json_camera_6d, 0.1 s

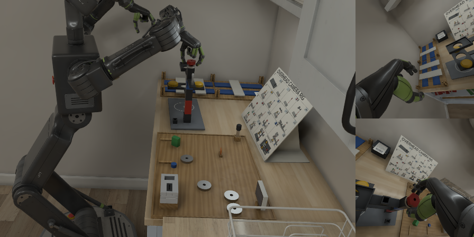R 59 -250 1529, -4 90 43, 96 15 -22, 47, tips 15 15 124, 25 78 126, 6 77 125, -10 42 57, -22 41 52. L -169 -459 1778, 10 85 52, -93 27 -26, 60, tips 15 -10 124, 24 -84 126, 6 -85 126, -10 -40 66, -21 -39 59. Base. Camera 1667, 5 -89 -46
{"right": {"position": [0.059, -0.250, 1.529], "rotation": [0.261, -0.402, 0.878, 0.964, 0.146, -0.220], "gripper": 0.047, "thumb": [0.015, 0.015, 0.124], "index": [0.025, 0.078, 0.126], "middle": [0.006, 0.077, 0.125], "ring": [-0.010, 0.042, 0.057], "little": [-0.022, 0.041, 0.052]}, "left": {"position": [-0.169, -0.459, 1.778], "rotation": [0.359, 0.451, -0.817, -0.927, 0.271, -0.258], "gripper": 0.060, "thumb": [0.015, -0.010, 0.124], "index": [0.024, -0.084, 0.126], "middle": [0.006, -0.085, 0.126], "ring": [-0.010, -0.040, 0.066], "little": [-0.021, -0.039, 0.059]}, "base": [0.000, 0.000, 0.000]}

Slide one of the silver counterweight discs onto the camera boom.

{"right": {"position": [0.059, -0.250, 1.528], "rotation": [0.263, -0.402, 0.877, 0.964, 0.147, -0.222], "gripper": 0.050, "thumb": [0.015, 0.014, 0.124], "index": [0.024, 0.079, 0.126], "middle": [0.007, 0.079, 0.125], "ring": [-0.010, 0.041, 0.063], "little": [-0.022, 0.040, 0.056]}, "left": {"position": [-0.169, -0.459, 1.778], "rotation": [0.359, 0.451, -0.817, -0.927, 0.271, -0.258], "gripper": 0.059, "thumb": [0.015, -0.010, 0.124], "index": [0.024, -0.085, 0.126], "middle": [0.006, -0.085, 0.126], "ring": [-0.010, -0.040, 0.066], "little": [-0.021, -0.039, 0.059]}, "base": [0.000, 0.000, 0.000]}
